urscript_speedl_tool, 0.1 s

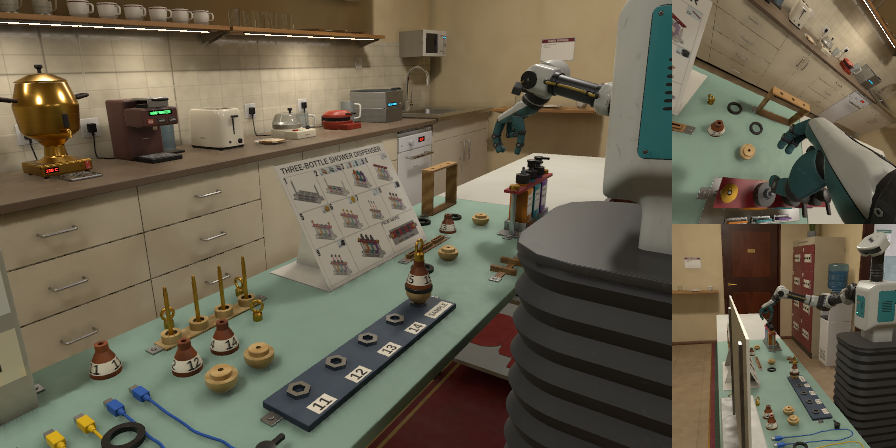R 478 221 1394, 1 100 1, -53 0 85, 40, tips 14 19 124, 24 74 126, 6 75 125, -10 40 66, -22 39 59. Base. Camera 459, -1 29 96, 100 3 0

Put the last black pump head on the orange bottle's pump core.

speedl(in_tool([0.166, -0.007, 0.006, 0.01, -0.03, -0.70]), a=5)
rq_move(148)
set_thumb([0.000, 0.000, 0.000])
set_index([0.000, 0.000, 0.000])
set_middle([0.000, 0.000, 0.000])
set_ring([0.000, 0.000, 0.000])
set_little([0.000, 0.000, 0.000])
set_base([0.000, 0.000, 0.00])
